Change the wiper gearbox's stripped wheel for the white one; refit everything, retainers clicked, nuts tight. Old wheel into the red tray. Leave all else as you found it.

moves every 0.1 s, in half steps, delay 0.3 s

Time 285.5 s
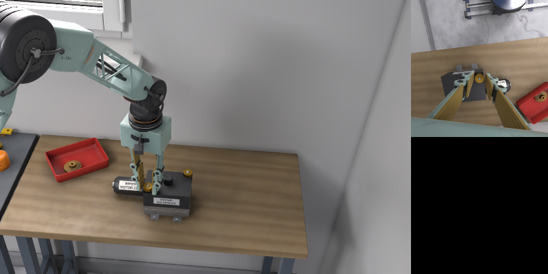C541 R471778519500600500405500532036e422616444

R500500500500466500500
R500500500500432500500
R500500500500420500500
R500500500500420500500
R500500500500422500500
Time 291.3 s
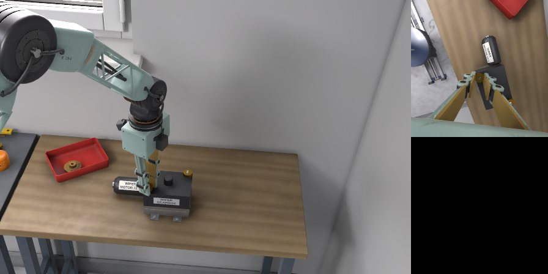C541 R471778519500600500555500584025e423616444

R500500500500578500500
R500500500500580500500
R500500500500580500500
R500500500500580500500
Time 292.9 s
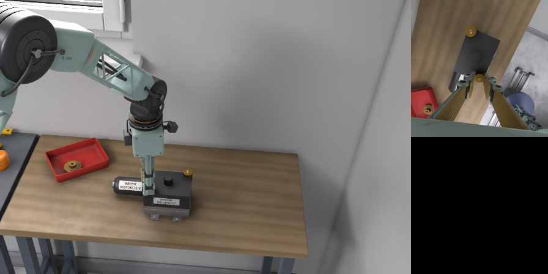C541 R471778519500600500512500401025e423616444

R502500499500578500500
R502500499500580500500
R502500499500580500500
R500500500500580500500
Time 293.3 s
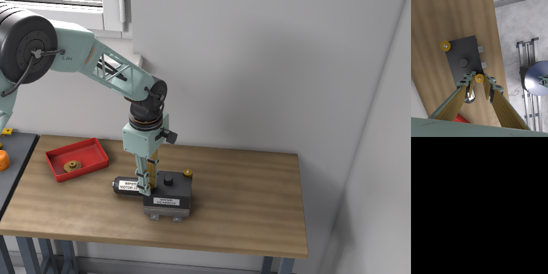C541 R471778519500600500453500412025e423616444

R500500500500580500500
R500500500500580500500
R502500499500578500500
R502500499500578500500
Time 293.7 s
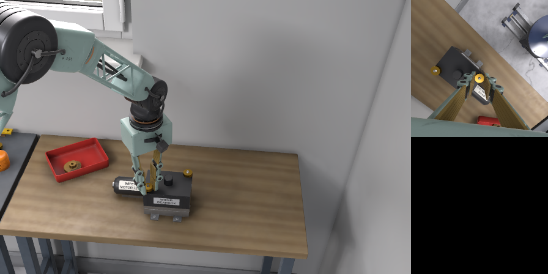C541 R471778519500600500411500455025e423616444

R500500500500570500510
R500500500500540500500
hold
hold
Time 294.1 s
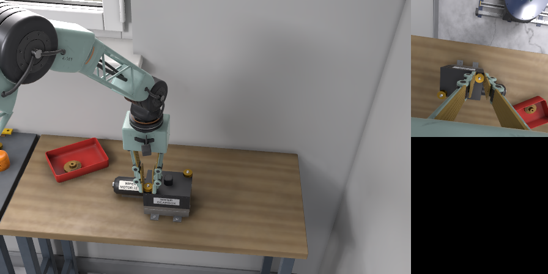C541 R471778519500600500401500514025e423616444

hold
hold
R499500498500464500500
R499500498500430500500
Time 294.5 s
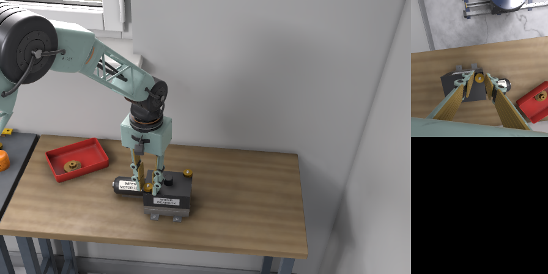C541 R471778519500600500405500532036e423616444

R500500500500418500500
R500500500500418500500
R500500500500418500500
R500500500500418500500
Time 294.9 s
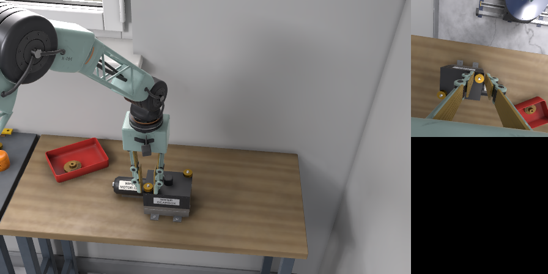C541 R471778518500600500400500498036e423616444

R500500500500420500500
R500500500500420500500
R500500500500420500500
R500500500500422500500
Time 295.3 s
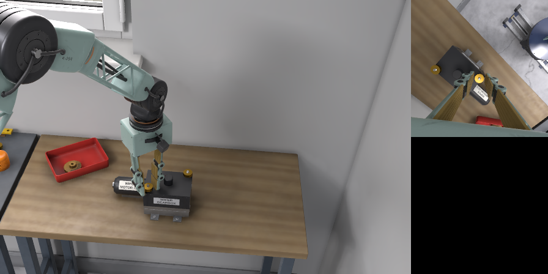C541 R471778518500600500420500440036e423616444

R500500500500422500500
R500500500500422500500
R500502500500422500500
R500500500500420500500
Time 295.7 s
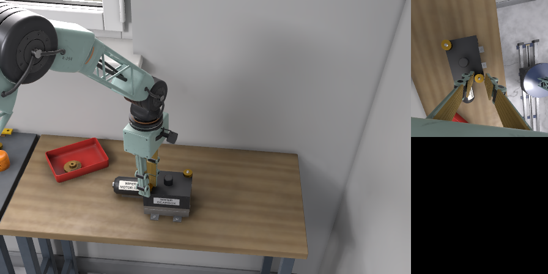C541 R471778518500600500462500407036e423616444

R500500500500420500500
R500500500500422500500
R500500500500422500500
R500500500500422500500
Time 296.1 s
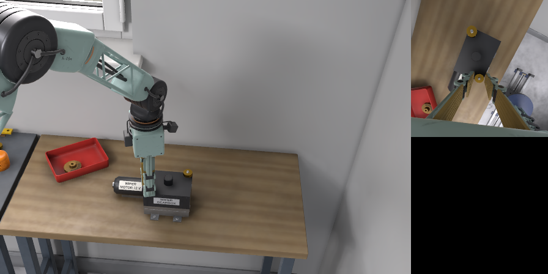C541 R471778518500600500529500404036e423616444

R500500500500422500500
R500500500500422500500
R500500500500422500500
R500500500500422500500
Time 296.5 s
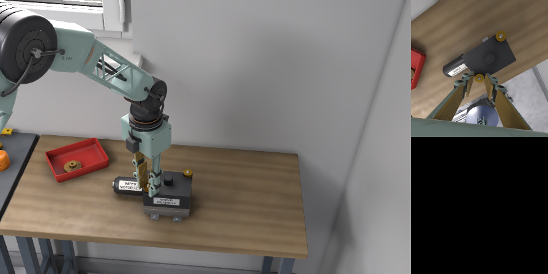C541 R471778518500600500578500437036e423616444

R500500500500422500500
R499500498500428500464
R500500500500454500500
R500500500500482500500
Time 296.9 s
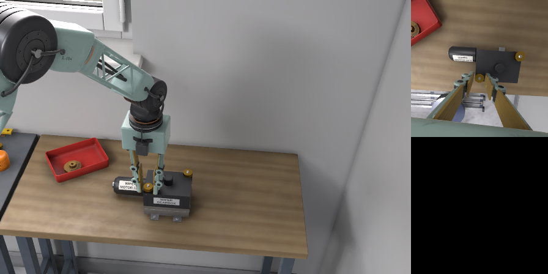C541 R471778518500600500600500493036e423616444

hold
hold
hold
hold
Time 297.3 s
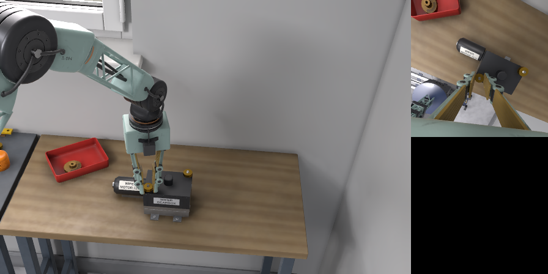C541 R471778518500600500598500522026e423616444

R500500500500536500500
R500500500500570500500
R500500500500580500500
R500500500500580500500
R500500500500580500500
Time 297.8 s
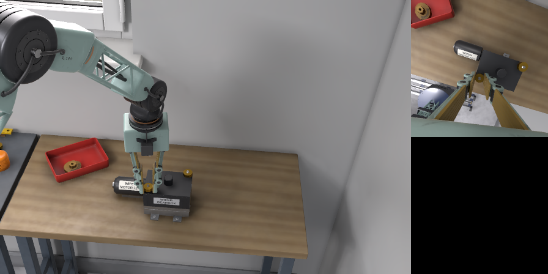C541 R471778518500600500600500503025e423616444

R500500500500580500500
R500500500500580500500
R502500499500580500500
R502500499500580500500
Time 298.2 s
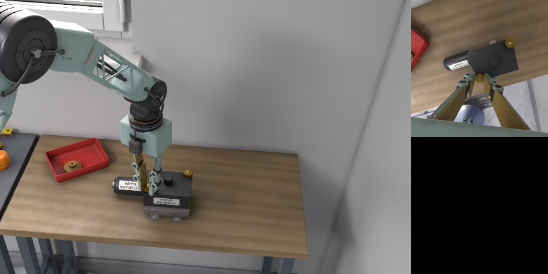C541 R471778518500600500583500445025e423616444

R502500499500580500500
R502500499500580500500
R502500499500580500500
R501500497500580500500
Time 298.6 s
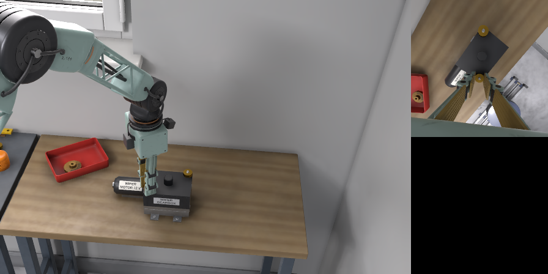C541 R471778519500600500536500407025e423616444

R501500497500580500500
R501500497500580500500
R501500497500580500500
R501500497500582500500
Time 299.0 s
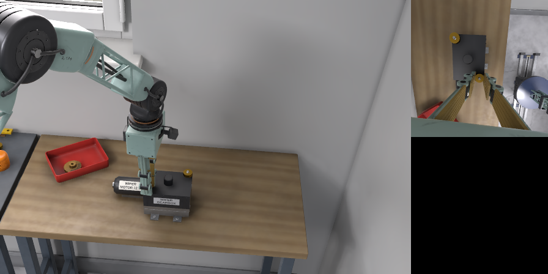C541 R471778519500600500483500401025e423616444

R501500497500584500500
R501500497500584500500
R499500498500582500500
R500500500500578500500
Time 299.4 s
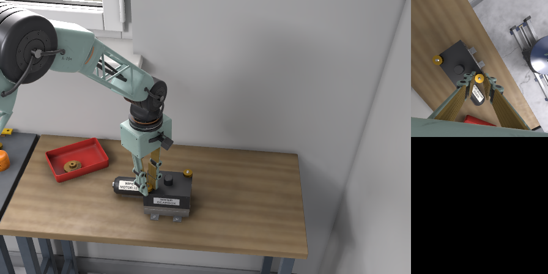C541 R471778518500600500425500434026e423616444

R500500500500568500500
R500500500500560500500
R500500500500548500500
R500500500500536500500
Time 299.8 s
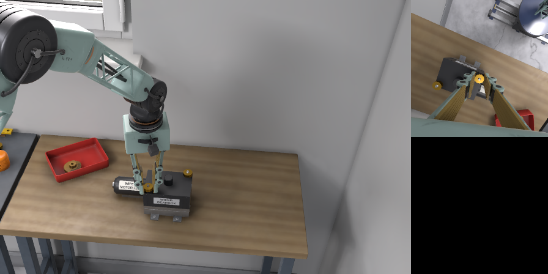C541 R471778518500600500401500487027e423616444

R500500500500520500500
hold
hold
R500500500500512500500
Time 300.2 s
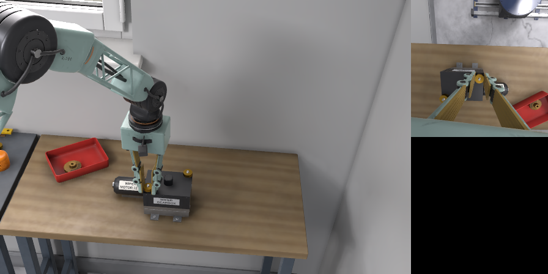C541 R471778518500600500402500518026e423616444

R500500500500524500500
R500500500500528500500
R500500500500528500500
R500500500500520500500
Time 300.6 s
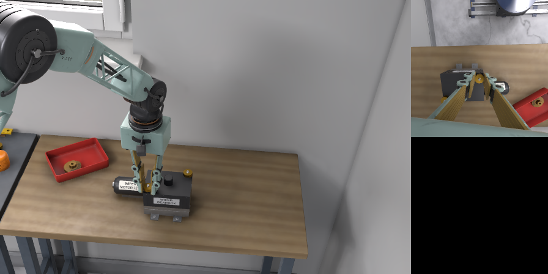C541 R471778518500600500403500525026e423616444

hold
hold
R500500500500502500518
hold
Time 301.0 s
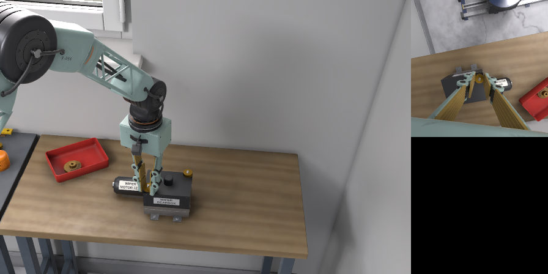C541 R471778518500600500408500538026e423616444

hold
hold
hold
hold
hold
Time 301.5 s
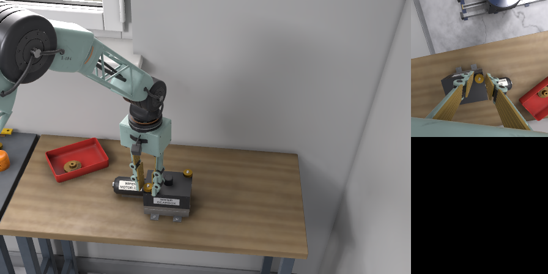C541 R471778518500600500408500539044e423616444

hold
R500482500
R500458500
R500430500
R500414500500500500526
R500412500
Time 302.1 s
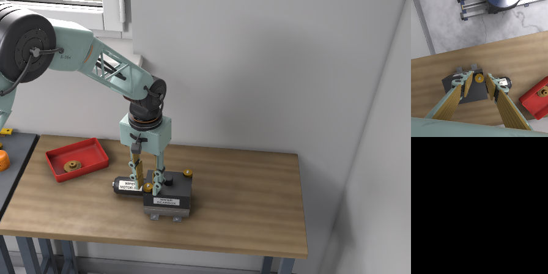C541 R471775518500600500408500539044e422615443

R501422502
R501446502
R500464500
R500484500
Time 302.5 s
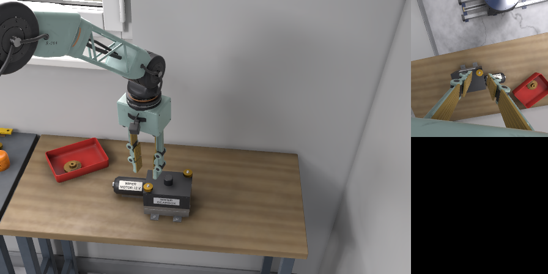C541 R471757518501600501408501539056e418607437

hold
R500500500
hold
hold
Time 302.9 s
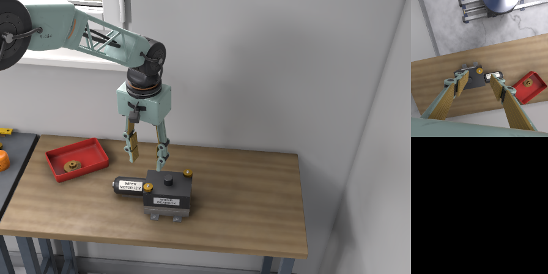C541 R471751518501600500408500539070e416603434

hold
hold
hold
hold
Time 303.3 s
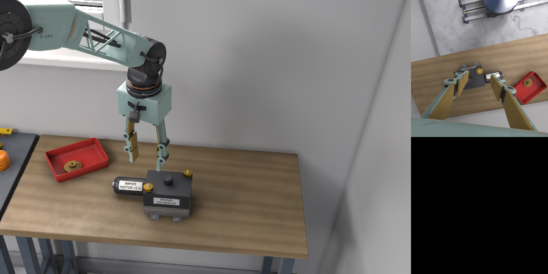C541 R471751518500600500408500539070e416604434

hold
hold
hold
hold
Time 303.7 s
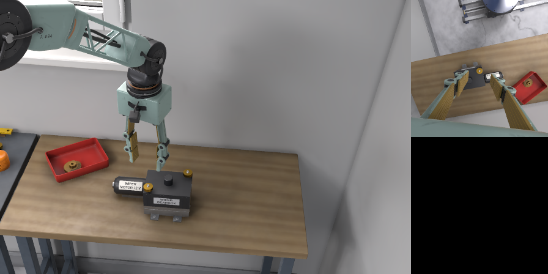C541 R471751518500600500408500539070e416604434

done
